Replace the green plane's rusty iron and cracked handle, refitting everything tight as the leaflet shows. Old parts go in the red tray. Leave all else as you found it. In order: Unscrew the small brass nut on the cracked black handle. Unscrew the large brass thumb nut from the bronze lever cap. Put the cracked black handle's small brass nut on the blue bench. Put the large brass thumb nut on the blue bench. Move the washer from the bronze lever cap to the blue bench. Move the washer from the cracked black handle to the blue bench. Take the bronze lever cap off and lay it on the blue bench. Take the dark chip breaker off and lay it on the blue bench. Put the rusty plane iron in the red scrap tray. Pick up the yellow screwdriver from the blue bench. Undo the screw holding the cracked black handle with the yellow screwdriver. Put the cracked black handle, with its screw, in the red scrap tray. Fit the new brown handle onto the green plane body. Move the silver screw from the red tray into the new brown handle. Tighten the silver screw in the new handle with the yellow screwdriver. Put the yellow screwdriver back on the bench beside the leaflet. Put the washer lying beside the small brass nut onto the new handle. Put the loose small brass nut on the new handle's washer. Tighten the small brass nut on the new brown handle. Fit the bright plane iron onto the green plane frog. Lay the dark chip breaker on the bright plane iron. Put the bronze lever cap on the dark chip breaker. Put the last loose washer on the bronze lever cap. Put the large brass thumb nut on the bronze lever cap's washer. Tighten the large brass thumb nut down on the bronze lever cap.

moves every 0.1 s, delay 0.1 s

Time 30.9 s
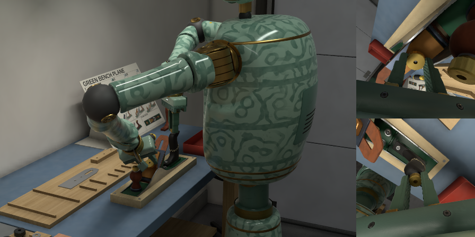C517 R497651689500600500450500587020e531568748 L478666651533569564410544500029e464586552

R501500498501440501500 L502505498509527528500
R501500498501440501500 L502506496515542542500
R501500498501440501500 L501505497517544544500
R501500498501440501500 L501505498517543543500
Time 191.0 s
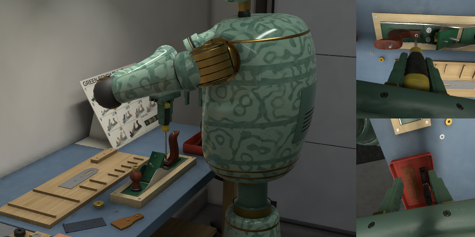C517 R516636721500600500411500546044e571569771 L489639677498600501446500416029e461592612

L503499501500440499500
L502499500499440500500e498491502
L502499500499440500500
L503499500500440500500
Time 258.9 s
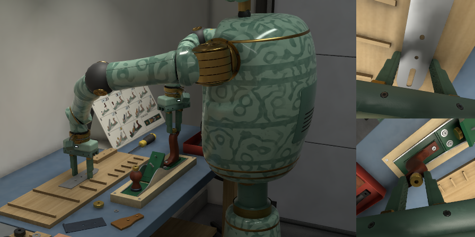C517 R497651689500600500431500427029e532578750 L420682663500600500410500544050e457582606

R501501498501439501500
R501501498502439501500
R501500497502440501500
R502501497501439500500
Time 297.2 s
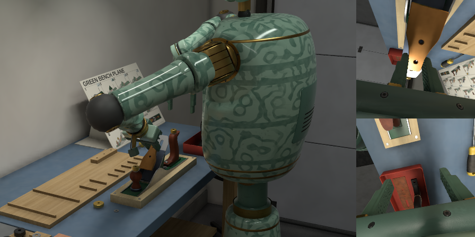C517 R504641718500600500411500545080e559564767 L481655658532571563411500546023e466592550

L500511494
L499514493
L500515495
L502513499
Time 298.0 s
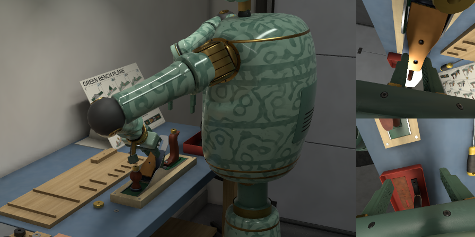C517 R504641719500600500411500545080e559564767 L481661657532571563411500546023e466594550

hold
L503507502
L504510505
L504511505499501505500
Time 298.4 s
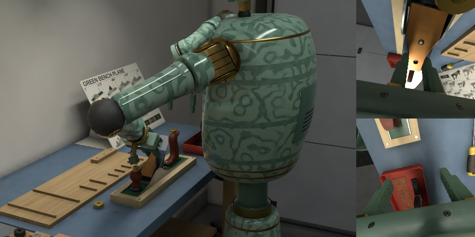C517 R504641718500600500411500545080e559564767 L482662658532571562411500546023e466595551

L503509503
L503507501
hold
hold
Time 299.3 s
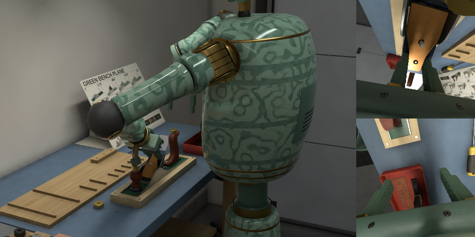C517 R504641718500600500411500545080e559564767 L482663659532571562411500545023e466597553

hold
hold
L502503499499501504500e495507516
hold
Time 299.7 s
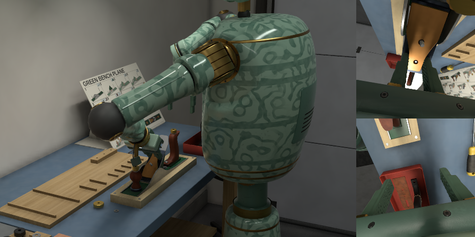C517 R504641719500600500411500545080e559564767 L482663659532571563411501545023e466598553

hold
hold
L502504498500501504510
L502504498500501504509
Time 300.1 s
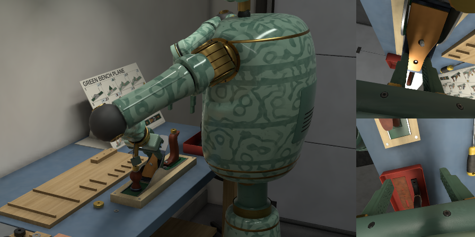C517 R504641719500600500411500545080e559564767 L482663660532571562411501545024e467598553

hold
L499501497
L497495493499502505500
L493487484498503507500
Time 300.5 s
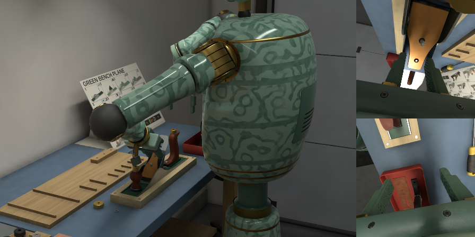C517 R504641719500600500411500545080e559564767 L482662659532571563411501545032e467598552

L489481473496505509492
L482481461492509513500
L475483452489514518500
L473492447486518520500
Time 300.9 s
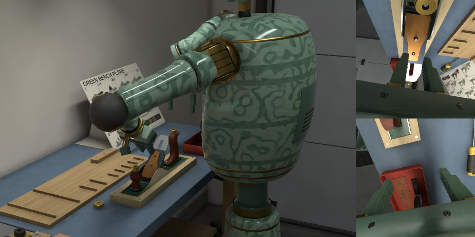C517 R504641718500600500411500545080e559564767 L475654647527579555416492553024e469590544

L475505446483519519500
L479522447481520518500e489496512
L481536448480519517500e486504518
L482544450479519516500e483509523
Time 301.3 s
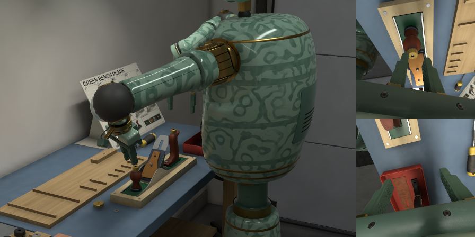C517 R504641718500600500411500545080e559564767 L463657626515594530437486576024e473582536

L484545453480518514500
L487538461483515511500
L492528471487510507500
L496517482491506505500
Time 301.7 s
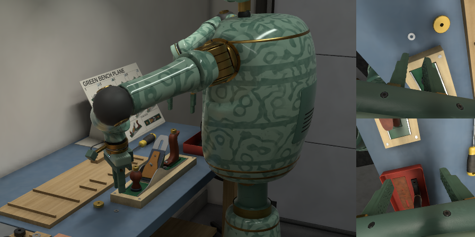C517 R504641718500600500411500545080e559564767 L456672610502600505457496590024e472584537

hold
hold
hold
L502510497
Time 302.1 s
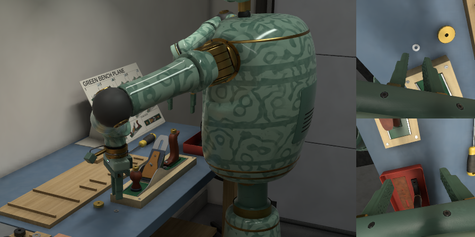C517 R504641718500600500411500545080e559564767 L455674607499600500460500592024e472585538

L502518497
L503525497
L503527498
L503523497
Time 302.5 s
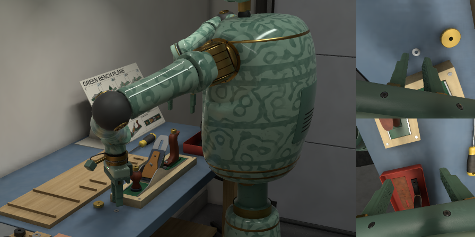C517 R504641718500600500411500545080e559564767 L455681607499600500460500592024e471588540

L503515497
L503508497
hold
hold
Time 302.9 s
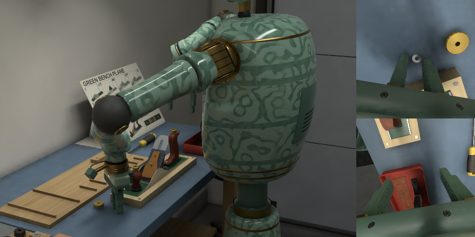C517 R504641718500600500411500545080e559564767 L455686607499600500460500592024e471591542

L503504498
L503505498
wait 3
L503504498
L503503498500500500495
hold
L502502499500501500496
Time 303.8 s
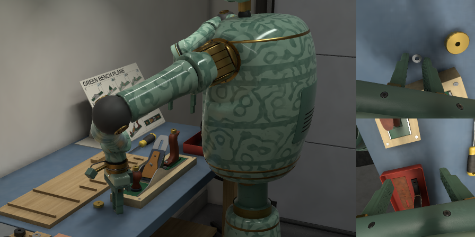C517 R504641718500600500411500545080e559564767 L455686607500600499460501592019e471591542

hold
hold
hold
L503502497500500501495
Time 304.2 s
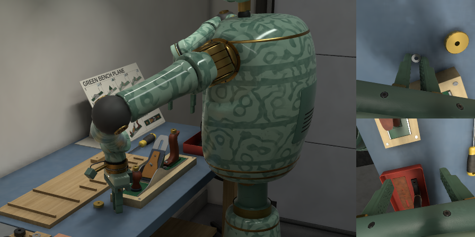C517 R504641719500600500411500545080e559564767 L455686607500600499461500592015e470591542

hold
L503502497499500500495
hold
hold
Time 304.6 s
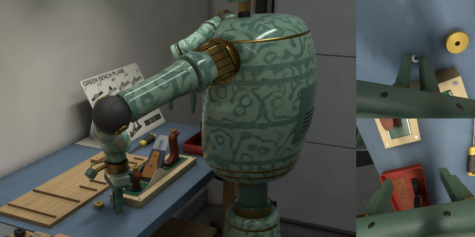C517 R504641718500600500411500545080e559564767 L455686607500600500461500592014e471591542

hold
hold
L502494498
L503484499500500500500
L504470502502499499500
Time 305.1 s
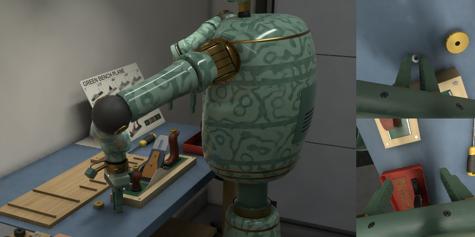C517 R504641718500600500411500545080e559564767 L455685607500600500461500592014e471590542

L507460507504496498490
L511456519509491494500
L516457532514487490500
L521459542519483486500
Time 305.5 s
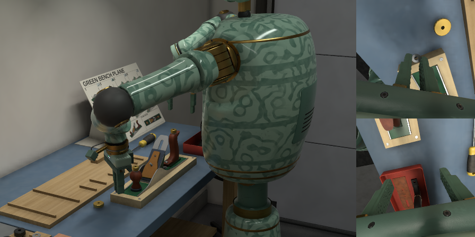C517 R504641718500600500411500545080e559564767 L457669612503600507454495589014e473584537

L524463546520481484500
L526475547520480481500
L527490547520480479500
L527508543518480478500
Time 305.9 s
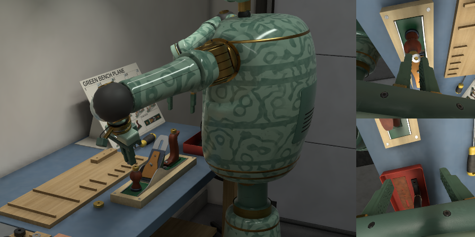C517 R504641718500600500411500545080e559564767 L465654630519592535431487571014e472582537

L526521538515482480500
L521523527510486484500
L515519517506490489500
L509512507503495494500
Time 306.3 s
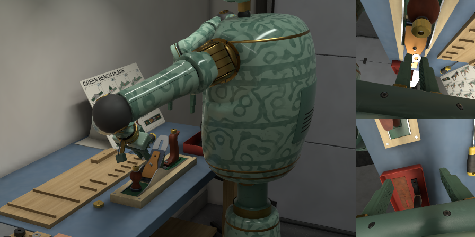C517 R504641718500600500411500545080e559564767 L475659646531574559414497550014e471591541

L506507502
hold
hold
L505508502
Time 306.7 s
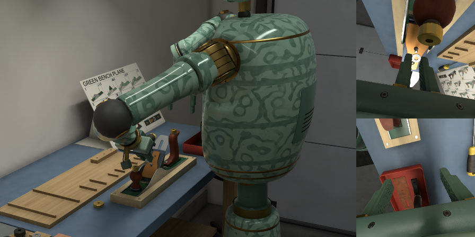C517 R504641718500600500411500545080e559564767 L477661648533570563411500546014e471593542

L507513506499500502500
L507514507
L507511506
L506510504
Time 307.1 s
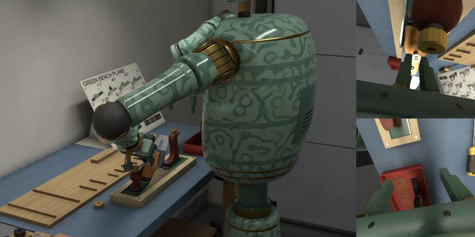C517 R504641719500600500411500545080e559564767 L478664651533571563411500546014e470595545

L505509503499500502500
L504507502
hold
hold
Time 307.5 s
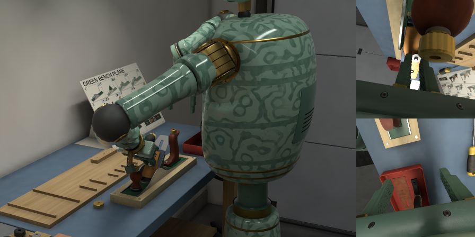C517 R504641718500600500411500545080e559564767 L479666653533571563411500546014e470597547

hold
L503505499
L504507501
L504507501
hold
L502504498499501503500
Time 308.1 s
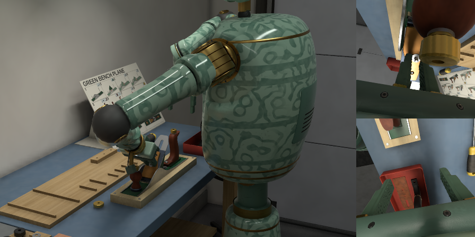C517 R504641718500600500411500545080e559564767 L479667653533570563411500546014e469598548

hold
L502504498499501503510
L502504498499500503508
hold
hold
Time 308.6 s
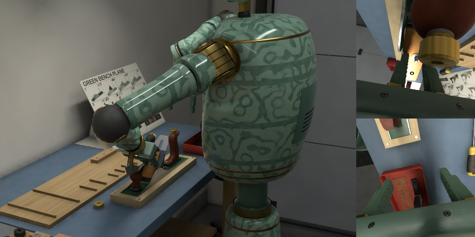C517 R504641718500600500411500545080e559564767 L479667653532571563411500546024e469598548

L502502498
L501497494499501502500
L498490489e491494510
L493482480496504506500
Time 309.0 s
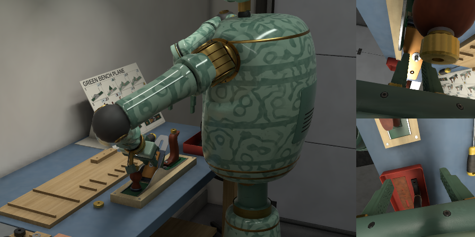C517 R504641719500600500411500545080e559564767 L479666653533571563411500546022e470597547

L487476472493508512522
L480474464489513518500
L475477459486517521500
L470491458483520521500
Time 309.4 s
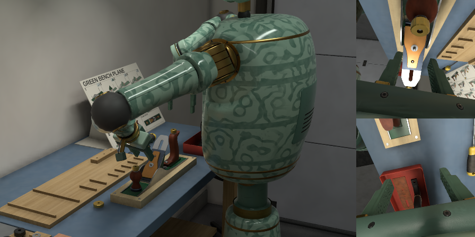C517 R504641718500600500411500545080e559564767 L473656643528579554417492555044e471587540

L468507460482520519500
L466524462481520517500
L465534464481519516500
L466538466481518514500
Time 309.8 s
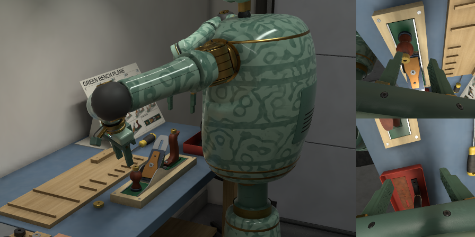C517 R504641718500600500411500545080e559564767 L458656627515595529438486577044e471582538

L469535469482516512500e476512539
L477527476486512508500
L486517484491509506500
L496509492495505503500
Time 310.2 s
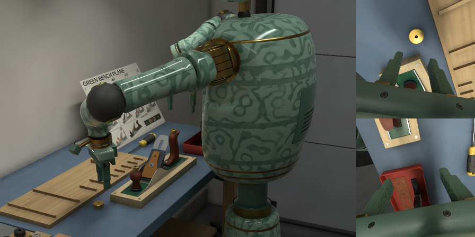C517 R504641718500600500411500545080e559564767 L443670615503600505458497591044e467584544

L502504497
hold
hold
L506507500500502500500
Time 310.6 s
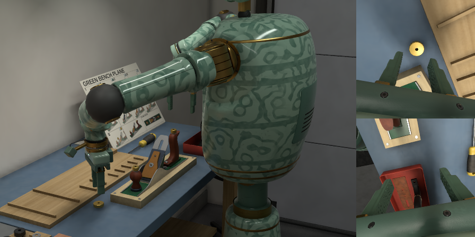C517 R504641718500600500411500545080e559564767 L441672613500600500461500592044e467584545

L505515500
L505523501
L505527501
L505523500
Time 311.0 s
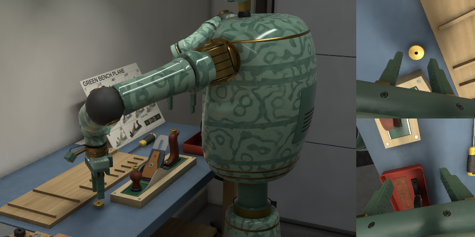C517 R504641718500600500411500545080e559564767 L440677613500600500461500592044e466587547

L506516500
L506508499
L506503500
hold
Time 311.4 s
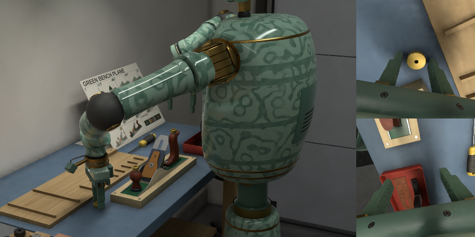C517 R504641718500600500411500545080e559564767 L440684613500600500461500592044e466590549

L506500500500501500460
L506500500500501500460
L506500500500501500472
hold
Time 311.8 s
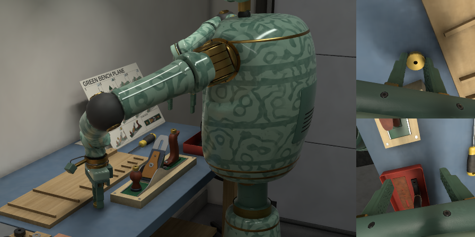C517 R504641718500600500411500545080e559564767 L440684613500600500461500592029e466590549

L507500501
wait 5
L506500501
hold
hold
L506499500
hold
L506499500
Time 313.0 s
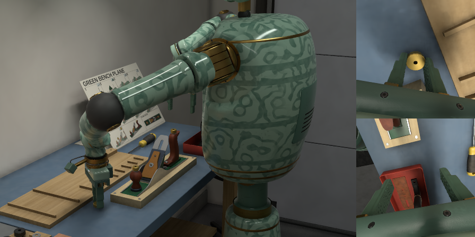C517 R504641718500600500411500545080e559564767 L440684613500600500461500592029e466590549

L507493501
L507483501
L511470503501501499500
L516460507504499497500
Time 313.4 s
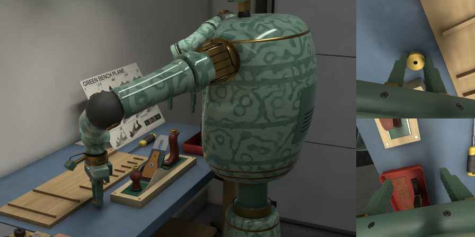C517 R504641718500600500411500545080e559564767 L440681613499600500460499592029e466589548

L527456516509494494500
L538457525514489490500
L546461531517486487500
L550465534519485485500
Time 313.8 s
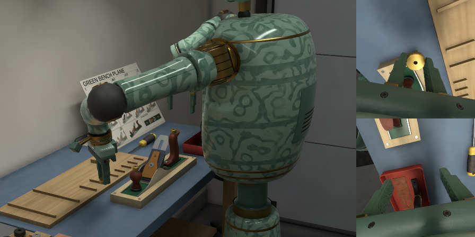C517 R504641718500600500411500545080e559564767 L447664619505599512450492586029e469583541

L549474536520482483500
L546484535520480480500
L539499533518480477500e488516519
L532511530517480477500
